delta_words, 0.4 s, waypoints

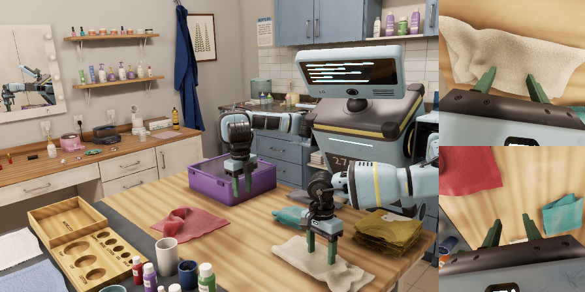R 46 476 1094, 1 100 1, 77 -1 64, 45. L 251 586 864, 0 100 -1, -53 1 85, 65. Base. Camera 619, -2 27 96, 100 7 0

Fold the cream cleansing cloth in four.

R right 0 close 1 L down 12 B500500500
